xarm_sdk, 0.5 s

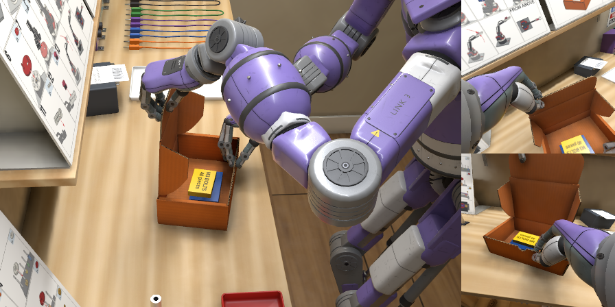R 366 32 57, 15 48 -86, 99 -7 14, 0, tips 16 41 123, 21 53 125, 4 53 125, -12 52 121. L 500 111 242, 9 -27 -96, -99 8 -12, 0, tips 16 -39 124, 21 -51 126, 5 -52 124, -13 -51 122. Base. Camera 384 1090 909, 0 -79 -62, -100 -2 4
right.set_servo_cartesian([366.3, 31.6, 56.6, 171.0, -29.4, 90.1])
right.set_gripper_position(0)
right.move_thumb(16.1, 41.2, 123.4)
right.move_index(21.5, 53.4, 124.9)
right.move_middle(4.2, 52.7, 124.8)
right.move_ring(-12.3, 52.1, 121.4)
left.set_servo_cartesian([499.9, 111.0, 242.2, -172.9, -14.8, -96.7])
left.set_gripper_position(0)
left.move_thumb(15.6, -39.1, 124.1)
left.move_index(21.2, -51.2, 125.8)
left.move_middle(4.8, -51.9, 124.3)
left.move_ring(-12.6, -51.4, 122.3)
base.move(0.0, 0.0, 0.0)

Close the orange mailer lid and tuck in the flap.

right.set_servo_cartesian([364.7, 31.2, 51.0, 171.7, -29.1, 89.7])
right.move_thumb(18.3, 66.4, 111.3)
right.move_index(19.9, 38.6, 118.2)
right.move_middle(4.3, 45.3, 120.8)
right.move_ring(-11.8, 48.1, 119.7)
left.set_servo_cartesian([496.8, 111.3, 237.4, -160.1, -14.2, -99.7])
left.move_thumb(18.3, -66.4, 111.5)
left.move_index(19.1, -34.1, 117.7)
left.move_middle(4.3, -46.6, 121.1)
left.move_ring(-11.6, -45.4, 119.4)
